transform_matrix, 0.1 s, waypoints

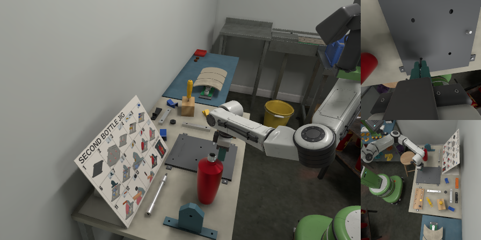R 721 105 64, 1 0 -100, -1 -100 0, 6. Base. Camera 687 931 797, 21 -80 -57, -96 -29 4
matrix: 1.000 -0.009 0.011 0.721 -0.010 -1.000 0.003 0.105 0.011 -0.004 -1.000 0.064; gripper: 0.006
base: 0.000 0.000 0.000

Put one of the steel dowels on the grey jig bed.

matrix: 1.000 -0.001 0.000 0.721 -0.001 -1.000 -0.001 0.105 0.000 0.001 -1.000 0.059; gripper: 0.000
base: 0.000 0.000 0.001
